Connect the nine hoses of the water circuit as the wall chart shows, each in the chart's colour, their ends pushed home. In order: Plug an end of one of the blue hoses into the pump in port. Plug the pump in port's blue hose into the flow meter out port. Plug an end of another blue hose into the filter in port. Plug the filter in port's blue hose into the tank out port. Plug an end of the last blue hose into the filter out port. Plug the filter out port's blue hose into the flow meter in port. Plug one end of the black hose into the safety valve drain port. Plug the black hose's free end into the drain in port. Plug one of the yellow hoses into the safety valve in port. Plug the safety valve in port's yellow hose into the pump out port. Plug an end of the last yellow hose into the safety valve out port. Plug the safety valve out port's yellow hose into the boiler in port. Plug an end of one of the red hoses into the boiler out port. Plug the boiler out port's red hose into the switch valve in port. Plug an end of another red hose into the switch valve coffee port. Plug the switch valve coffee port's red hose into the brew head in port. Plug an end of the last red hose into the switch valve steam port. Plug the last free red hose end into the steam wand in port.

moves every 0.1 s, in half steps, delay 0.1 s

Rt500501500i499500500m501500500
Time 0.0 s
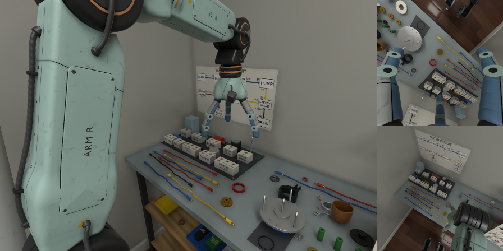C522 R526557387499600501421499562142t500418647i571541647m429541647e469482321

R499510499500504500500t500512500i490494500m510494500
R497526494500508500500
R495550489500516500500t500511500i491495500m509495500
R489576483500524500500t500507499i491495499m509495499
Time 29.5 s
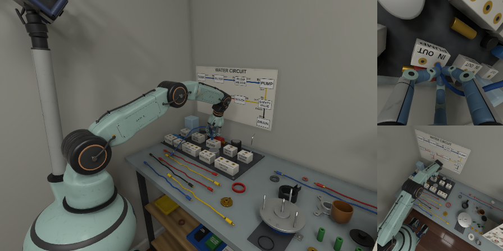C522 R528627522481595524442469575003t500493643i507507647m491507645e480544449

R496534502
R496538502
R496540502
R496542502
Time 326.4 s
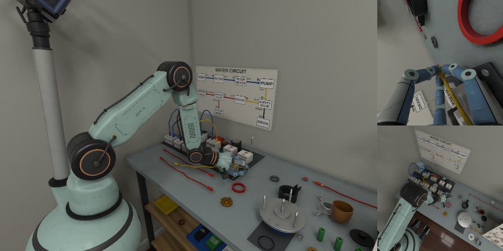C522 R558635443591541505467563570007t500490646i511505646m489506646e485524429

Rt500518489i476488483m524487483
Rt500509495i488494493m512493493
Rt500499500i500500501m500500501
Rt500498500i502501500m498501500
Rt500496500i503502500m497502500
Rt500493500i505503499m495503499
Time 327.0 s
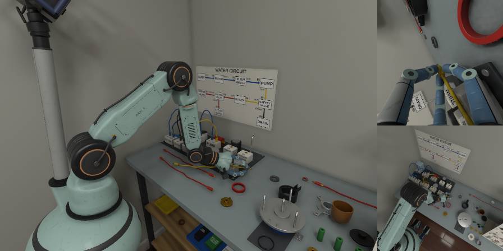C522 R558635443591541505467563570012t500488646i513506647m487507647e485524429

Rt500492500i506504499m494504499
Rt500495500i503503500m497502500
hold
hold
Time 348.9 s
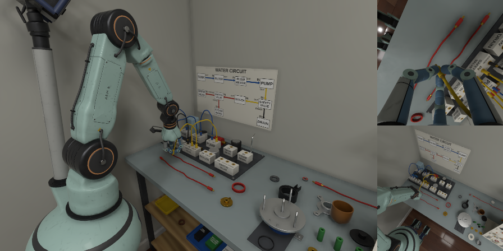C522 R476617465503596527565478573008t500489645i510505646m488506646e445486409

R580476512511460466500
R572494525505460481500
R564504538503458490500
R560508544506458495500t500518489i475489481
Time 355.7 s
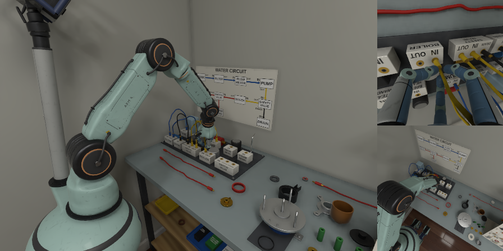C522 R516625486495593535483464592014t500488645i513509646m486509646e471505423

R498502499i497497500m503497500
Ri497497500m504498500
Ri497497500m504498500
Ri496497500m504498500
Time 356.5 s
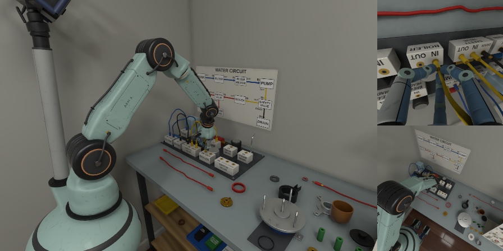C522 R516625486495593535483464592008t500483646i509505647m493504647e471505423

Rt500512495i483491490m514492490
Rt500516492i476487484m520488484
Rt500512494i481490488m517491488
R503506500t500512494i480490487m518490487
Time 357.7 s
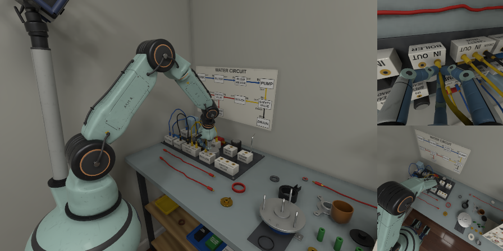C522 R516626485495593536483464592002t500489644i507505645m495505646e472506424

hold
R500522503
R499512504
R499512507
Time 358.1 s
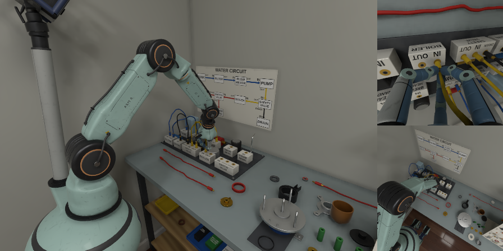C522 R516626485495593536483464592002t500489644i507505645m495505646e472506423

R499514507
R499520507
R499530507
R498536506
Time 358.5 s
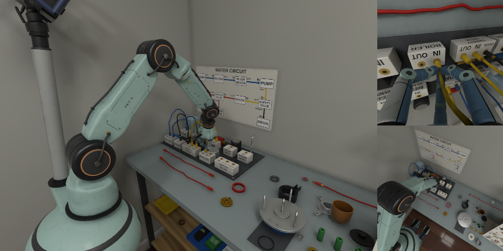C522 R517626486495593535483464592002t500489644i507505645m495505646e472506424

R499542504
R500536503
hold
hold
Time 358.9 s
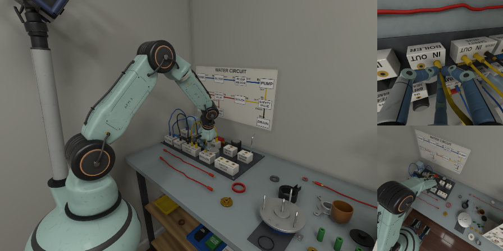C522 R516627486496593536483464592002t500490643i506506645m495506646e472507424

R502512504
R502492504i477483484m521484483
R502490504t500507497i485488489m514489488
Rt500498501i499497497m500498497
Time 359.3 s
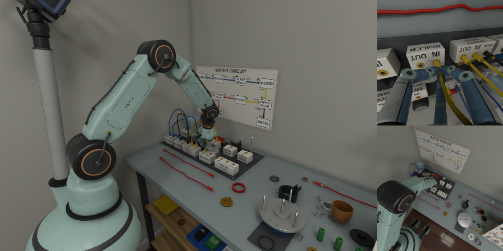C522 R516626486495594535483465592001t500489644i506505647m495505646e472506424

Rt500492503i510504500m489504500
R502496501t500491503i512505500m488505500
Rt500490503i513506501m487505501
Rt500496501i506503501m494503501
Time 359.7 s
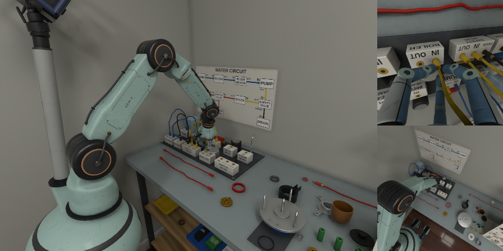C522 R516625487495593535483464592018t500482646i514508646m486508646e471506424

Rt500499500i501501500
R501500496m501500500
R504494475t500501500
R506486454t500501500
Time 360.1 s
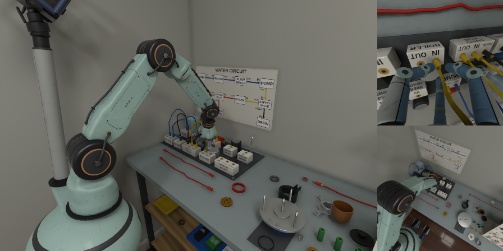C522 R516625486495593535483464592025t500479647i518510646m482510646e471506424

R500488442
R494494437
R492496435
R493496441
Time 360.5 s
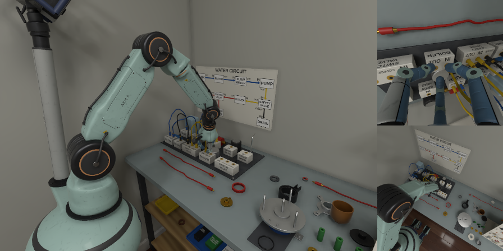C522 R516623473495593536483464592024t500480647i517510646m483510646e470501417

R495498464
R497500488
hold
hold
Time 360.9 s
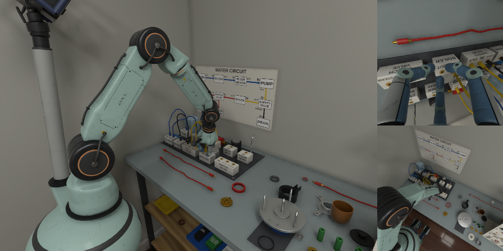C522 R515622466495593535483464592024t500480647i517510646m483510646e469498413

R501488486494502498500
R503476470488502496500t500501500
R500472457481502495500t500505498i494496498m506496498
R497482455472502493500t500501500i500499500m501500500
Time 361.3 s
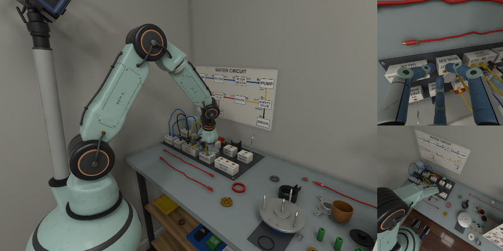C522 R516619462497595530484470594024t500481647i517510646m483510646e467496412

R488514473467498494500t500506497i492495496m508495496
R480548497464492497500t500498501i501501501m499501501
R480556510468492498500
R484542510480494500500
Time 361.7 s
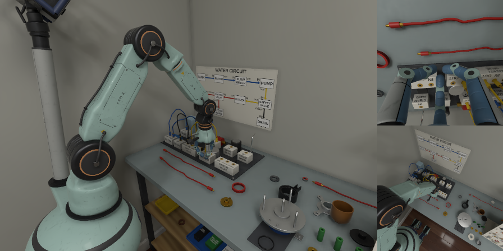C522 R512624457500600506480494598015t500484645i513507645m487507645e465497415

R491522505490496500500m498501501
hold
hold
hold
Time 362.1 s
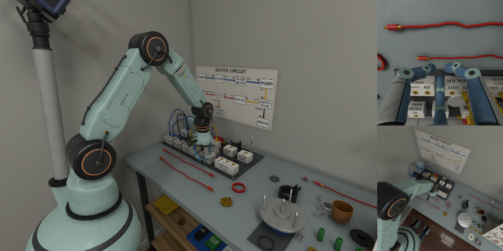C522 R511628458500600499478501598020t500481647i515509646m485509646e467500420

R498514496
R497532495503498500500
R495546494503496500500
R496554492
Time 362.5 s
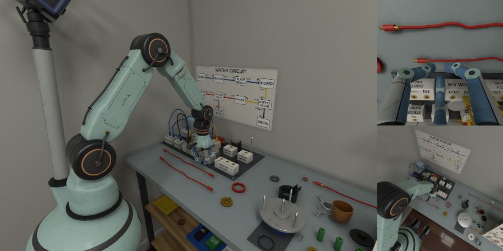C522 R510633457500600500477500597020t500481647i515509646m485509646e468501421

R497548495500498500500
R497538498
R498528499
R500520500
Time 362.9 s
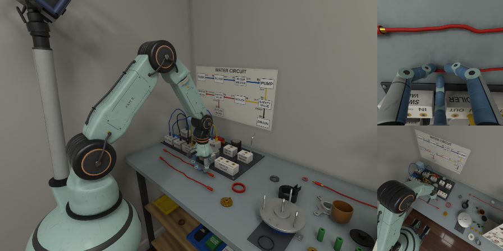C522 R510643456500600500476500597020t500481647i515509646m485509646e472507424

R500510500
R500506500
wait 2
Rt500504500i497498500m504498500
hold
Rt500505500i496498500
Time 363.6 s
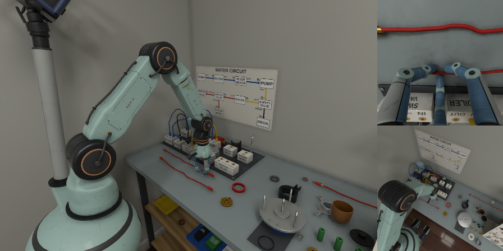C522 R510644456500600500476500597020t500482646i515509646m485509646e473508425

Rt500504500i496498500m504498500
Rt500504500m503498500
Rt500504500i497498500m504497500
Rt500505500i496498500m504497500
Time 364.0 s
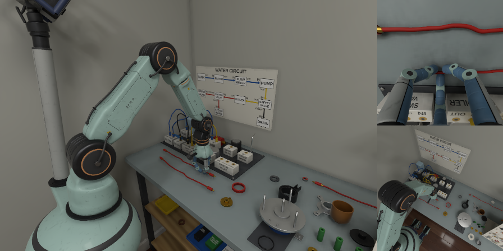C522 R510644456500600500476500597010t500487647i511507646m489507647e473508425

Rt500505500i496497500m504497500
Rt500506500i495497500m505496500
Rt500501499i494497499m506496499
Ri493496499m502498499
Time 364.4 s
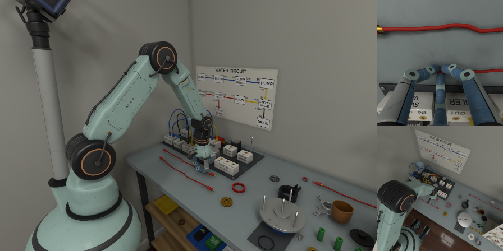C522 R510643456500600500476500597008t500488648i510506648m490507648e473508425

Rt500509496i491495495m509494495
Rt500518492i482490488m519489488
Rt500525486i474486479m528485479
R500498497t500524486i472485478m530483477
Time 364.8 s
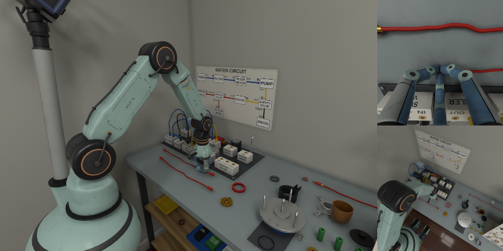C522 R510643456500600501476499597004t500490647i509504648m490505648e473508425

R497480498m529483477
R498456499
R500440500
R500440500i476490481
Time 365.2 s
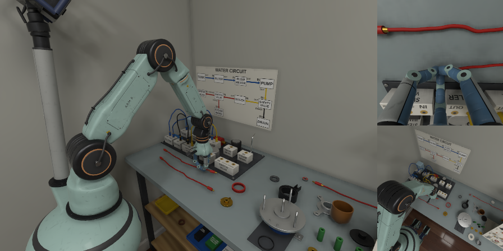C522 R510639456500600501476500597000t500492647i505500645m491506648e471505423

R500452500
R500470500
hold
hold
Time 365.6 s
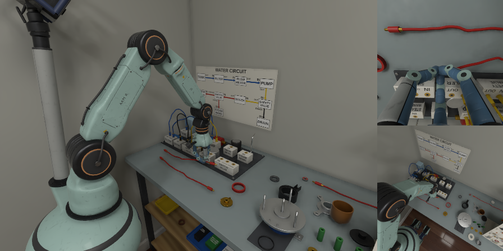C522 R510628456500600501476499597000t500492647i505500645m491506648e466499419

hold
R514494498
R531484496
R556474493
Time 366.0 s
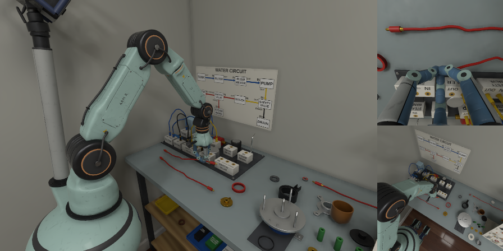C522 R511628456500600500476500597000t500492647i505500645m491506648e466499419

R575466492498498499500
R587462489
R590464489500498500500
R584484484500498500500
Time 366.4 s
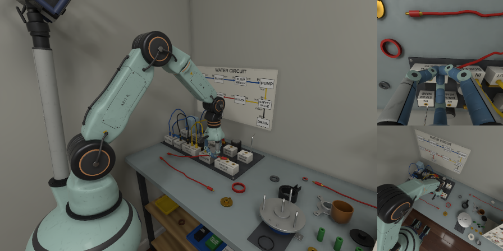C522 R526621454500600500475500597000t500492647i505500645m491506648e471501417

R573506478498498499500
R560528476
R551544474
R537546478
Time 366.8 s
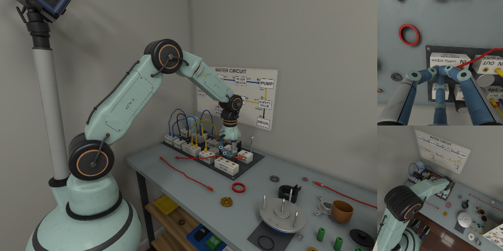C522 R542621450500600499473500596000t500492647i505500645m491506648e479508416

R525540484
R515528491
R508516496t500521486i476490482
R503506500t500514491i484494489m521487485
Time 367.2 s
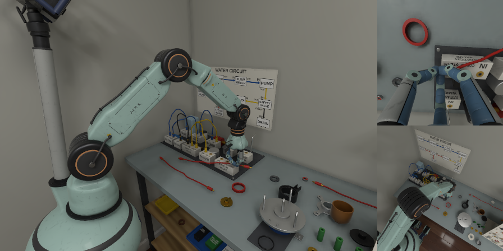C522 R548630446500600500473500596000t500492647i505500645m491506648e485514416

R500502500t500499497i499503498m505496495
Rt500489500i510509502m493503499
Rt500488500i512511502m491504499
Rt500488501i513512503m490503499
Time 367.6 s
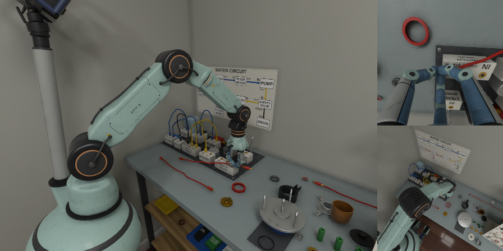C522 R548631446500600500473501596004t500489645i507500644m491507647e486514416

Rt500495500i507506501m494502500
Rt500499500i502502500m498501500
R500498500i499499500
R500480500t500501500
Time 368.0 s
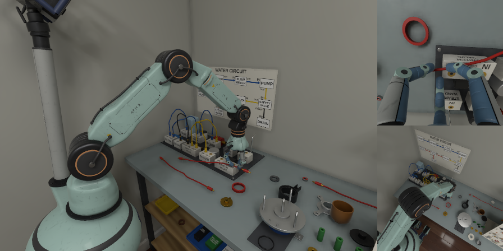C522 R548631446500600500474501596026t500479646i518511646m482510646e486514416

R504458501t500501500
R528446504
R549446508
R539466508
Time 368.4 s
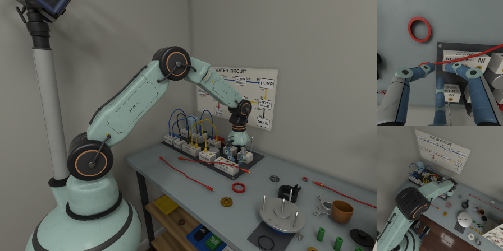C522 R551623446501600500473500596024t500480646i517510646m482510646e484512415

hold
hold
hold
R500502500491500495500
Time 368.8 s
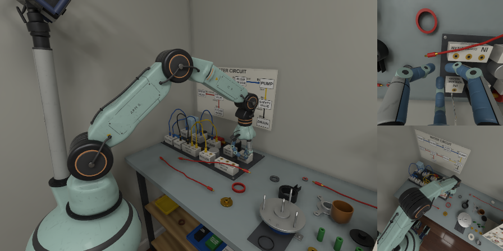C522 R556619447500600500473500596024t500480646i517510646m482510646e486514415

R500506497480500490500
R497512495466500479500
R495516494455498467500
R495518494452496457500
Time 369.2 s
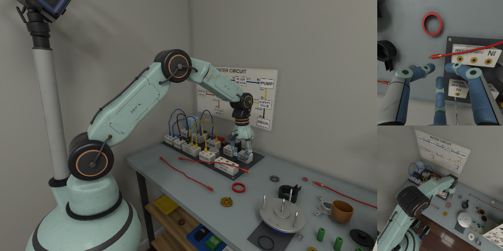C522 R555620446508599485474517595024t500480646i517510646m482510646e484514419

R495518491454492452500
R495518491463484450500
R493520489468478450500
R494520488478474453500
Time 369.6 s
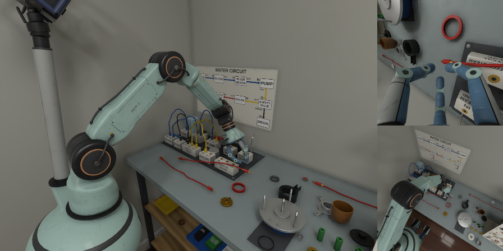C522 R555624443540581457481553582024t500480646i517510646m482510646e478515428

R494520488489470459500
R494520485501468466500
R494520485511466470500
R495520486519468479500
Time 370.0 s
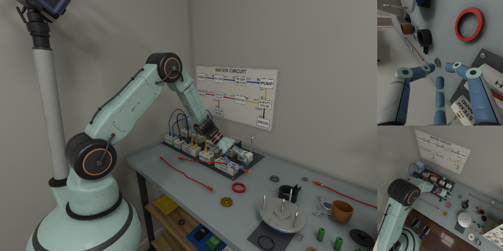C522 R555627440571559462484566573024t500480646i517510646m482510646e476516432

R497520490523472487500
R498522499522478494500
R498524509517486498500
R500520513508494499500
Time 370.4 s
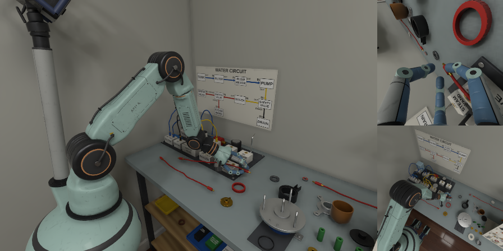C522 R554632439583554486475557578024t500480646i517510646m482510646e478515428

R500514513503498500500
hold
R500502503
hold
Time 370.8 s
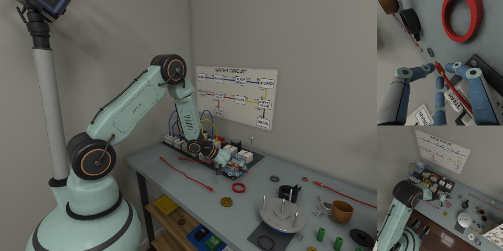C522 R554635441583554491473554579024t500480646i517510646m482510646e480518429

hold
R507502501493500502500
R512506501487502507500
R512508501485502509500
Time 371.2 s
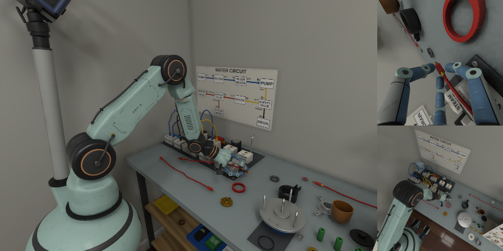C522 R555635441583555489473557578024t500480646i517510646m482510646e480518429

R509506502487502507500
R506504502491500505500
R502502501
hold
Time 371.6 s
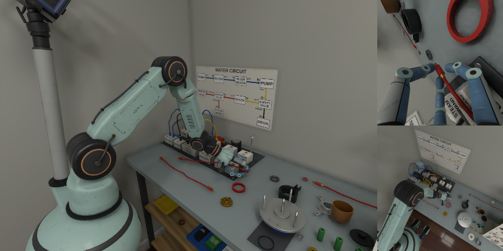C522 R557637442580558484470561573024t500480646i517510646m482510646e480519430

Rt500504500i496498500m503498500
hold
Rt500504500m503498500
Rt500504500i496498500m504498500
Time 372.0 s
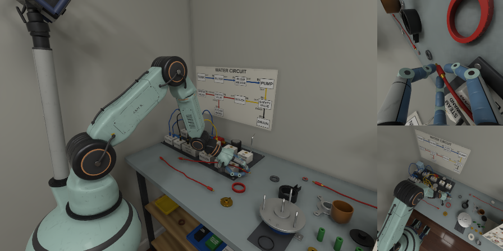C522 R557637441580558484470561573018t500483646i514508646m484509646e480519430

Rt500504500i496498500
Rt500505500i496497500m504498500
Rt500499500i501500500m504498500
Rm504498500
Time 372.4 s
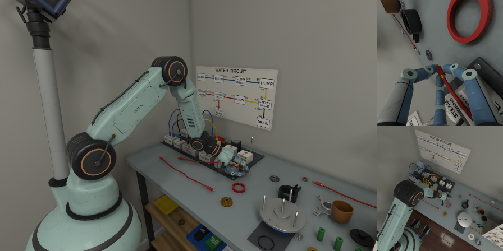C522 R557637441580558484470561573012t500486647i512508647m488507646e480519430

Rt500502499i498498499m501500500
Rt500511495i487492493m509495494
Rt500517492i479488487m516490488
Rt500516492i479488487m518490488
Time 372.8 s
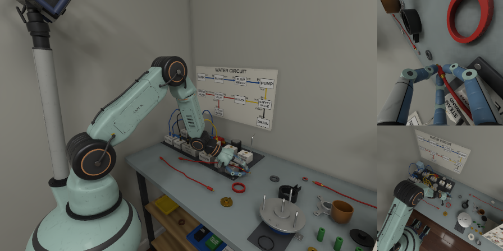C522 R557637441580558484470561573009t500487646i512507647m490506646e480519430

Rm517491489
hold
hold
hold
R501488496504502501500
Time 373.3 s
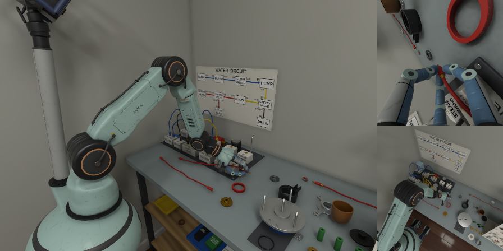C522 R557637441580558484470561573008t500488646i511507646m491505645e480519430

R499472489509504502500
R495452484522508504500
R490436484538512510500
R485430486547518511500t500515492i479487486m517491489
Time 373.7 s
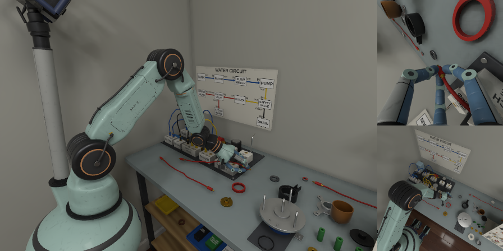C522 R556629439578562488472551581008t500489646i511507646m491505645e478513426

R485432491547524511500
R488444496528526509500t500514493i480488487m516492490
R496460499505524506500
R500470500493522509500
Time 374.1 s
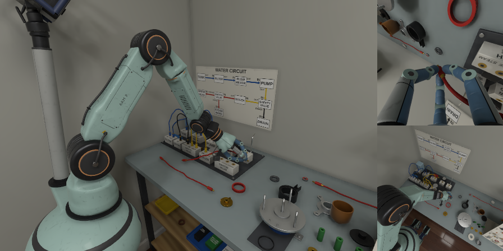C522 R553616437572569492485526595008t500489646i511507646m491505645e469500416

R500476500486524515500t500514492
R500478497488524521500
R500480497495524529500
R501478496503522535500
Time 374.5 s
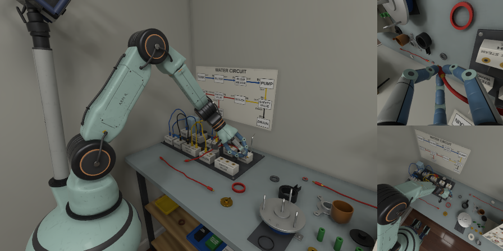C522 R553611437560576475498532595008t500489646i511507646m491506645e467499417

R502478494511520541500
R502478494521516544500
R502480494531512545500t500516491i477487485m519491488
R503480492540508544500t500518489i475485482m521489486
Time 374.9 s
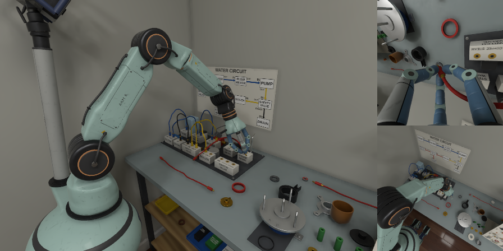C522 R553606436531593479502521598008t500489646i511507646m491506645e470499413

R503480492548502540500t500520488i473484480m523488484
R495482496551494535500
R486480505551484529500
R470480522538466522500
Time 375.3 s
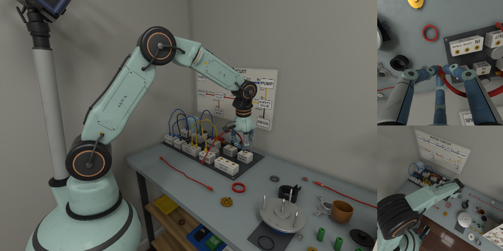C522 R552602437504599513500487599007t500489646i511507646m491506645e475499405

R452480541522448514500
R437478558510436510500
R431478565502430507500t499517490i475486482m520490487
R433492567501434506500t499514492i478487485m517492489
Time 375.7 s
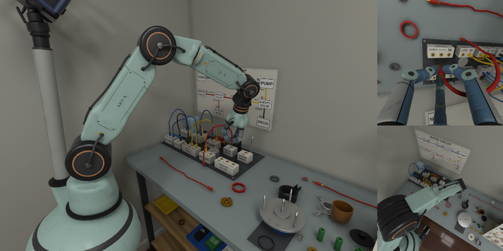C522 R540596447486596525463471588007t500489646i511507646m491506645e475499404

R445514564501446506500t499517491i476486483m520491488
R462548562502466504500t499514493i480488487m516493491
R476576557502484501500t499514493
R483582555t499515492i478487485m518492489
